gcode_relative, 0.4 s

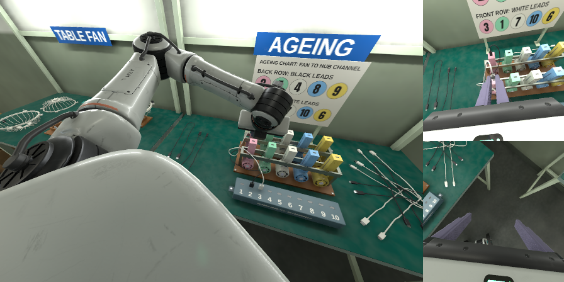R 386 -353 283, 24 -11 -97, -42 -91 0, 128. L 511 293 222, 52 37 -76, 58 -82 0, 11. Base. Head 52 42. Camera 121 66 561, 45 59 -67, 79 -61 0

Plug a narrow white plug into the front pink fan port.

T2 G91 G1 X3.3 Y2.4 Z-17.7 A0.5 B-0.6 C0.2 S0.0
